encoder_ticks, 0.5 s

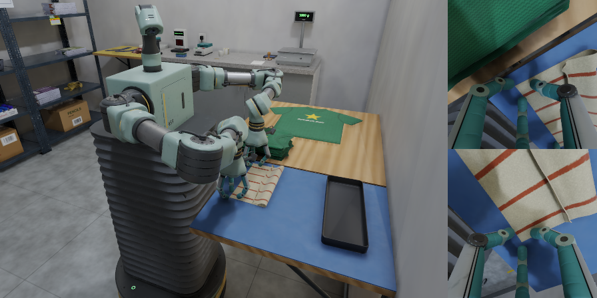R joints 91 28 -103 129 -127 96 -44, 356 -90 14, 1 0 -100, 45 -89 0, 31, tips 0 -24 146, 20 12 146, -21 12 146. L joints 85 38 -96 130 -131 103 58, 367 138 14, 0 0 -100, 100 -5 0, 31, tips 0 23 146, 21 -12 146, -21 -12 146. Torso joints 302. Base. Camera 636 -854 628, -33 81 -48, 93 38 0
3083,2369,876,3516,606,3137,1542,31,0,-24,146,20,12,146,-21,12,146,3021,2477,952,3526,556,3219,2704,31,0,23,146,21,-12,146,-21,-12,146,302,0,0,2048

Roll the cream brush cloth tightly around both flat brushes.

3079,2369,874,3514,605,3134,1541,17,0,-17,146,15,9,146,-14,8,146,3017,2476,949,3523,556,3217,2703,10,0,16,144,11,-6,143,-11,-6,143,302,0,0,2048
